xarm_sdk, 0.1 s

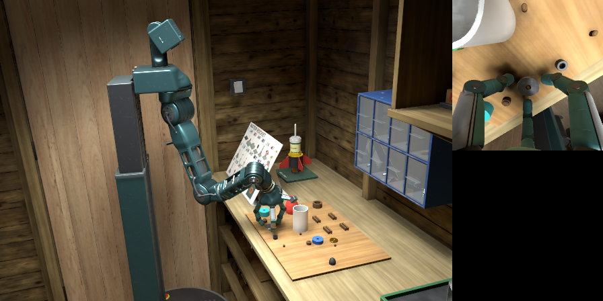R 404 -200 834, -1 0 -100, -89 -46 0, 54, tips 0 -36 153, 30 18 153, -31 18 152. Base. Camera 139 -1608 1627, 7 94 -32, 99 -9 -5
arm.set_servo_cartesian([403.5, -200.4, 833.6, 179.7, 0.3, -62.4])
arm.set_gripper_position(312)
arm.move_thumb(0.0, -35.7, 152.5)
arm.move_index(30.4, 17.6, 152.7)
arm.move_middle(-30.6, 17.7, 152.4)
base.move(0.0, 0.0, 0.0)

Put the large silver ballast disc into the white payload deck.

arm.set_servo_cartesian([403.6, -200.4, 824.5, 179.8, 0.2, -62.4])
arm.set_gripper_position(315)
arm.move_thumb(0.0, -36.0, 152.6)
arm.move_index(30.9, 17.4, 152.8)
arm.move_middle(-30.8, 18.0, 152.4)
base.move(-0.2, 0.0, 0.0)
